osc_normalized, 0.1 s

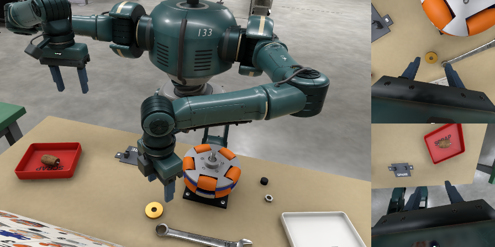R 326 -263 1021, 0 0 -100, 17 -99 0, 58. L 485 45 892, -1 0 -100, 62 79 -1, 62. Base. Camera 837 174 1369, -78 -17 -61, -25 97 5

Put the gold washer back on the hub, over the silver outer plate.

[0.000, 0.000, 0.000, 0.000, 0.000, 0.000, -0.05, 0.025, -0.020, -0.068, -0.001, -0.002, 0.089, -0.13, 0.000, 0.000, 0.000]
